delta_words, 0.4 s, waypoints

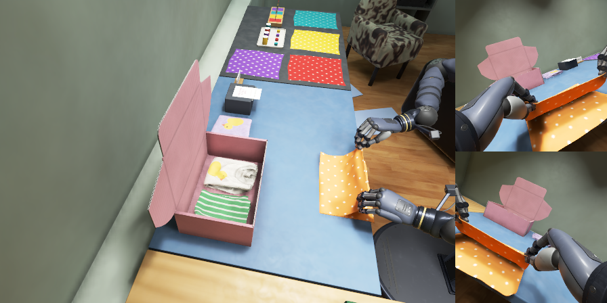R 456 710 679, -59 78 -22, -81 -59 7, 0, tips 15 42 124, 22 50 125, 8 51 127, -13 47 121, -28 50 110. L 403 716 470, -39 74 55, 77 59 -23, 0, tips 13 -47 123, 22 -52 126, 5 -53 127, -12 -47 121, -28 -49 110. Base. Camera 1588, 0 73 68, 100 1 0

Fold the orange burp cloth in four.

R right 22 down 27 near 1 tipaway 1 tipleft 5t505538477i496477488m496487492r500500500l500500500 L right 21 down 24 near 8 tipaway 2 tipleft 5t507467479i497525488m500516492r500499500l500499500 B500500500
